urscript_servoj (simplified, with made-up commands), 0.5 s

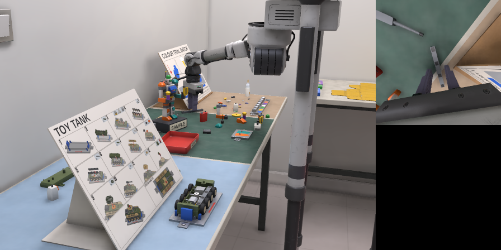R joints 79 91 -108 61 -80 75 -69, 663 -495 24, 0 0 -100, 76 -65 0, 30. Torso joints 657. Base. Camera 5 1373 520, 33 -90 -28, -94 -34 1
servoj([1.3710, 1.5923, -1.8840, 1.0566, -1.3887, 1.3072, -1.2046])
rq_move(185)
set_torso([0.657])
set_base([0.000, 0.000, 0.0000])

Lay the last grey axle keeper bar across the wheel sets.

servoj([1.3690, 1.5835, -1.8887, 1.0534, -1.3937, 1.2984, -1.2040])
rq_move(233)
